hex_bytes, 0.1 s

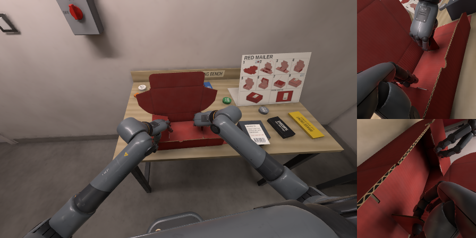R 121 579 461, 12 81 57, -99 8 9, 0, tips 18 32 106, 24 47 106, 6 45 63, -14 43 57. L -75 549 349, 3 100 8, -57 8 -82, 96, tips 17 13 122, 29 -102 125, 6 -107 124, -18 -108 120. Base. Head -10 50. Camera 619, 0 76 65, 100 0 0

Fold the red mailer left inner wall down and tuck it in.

800800800800800800FFF8008008008008008008008008008008008007C28118067E88138C400080080080080080080080080080080080E801800800800800800
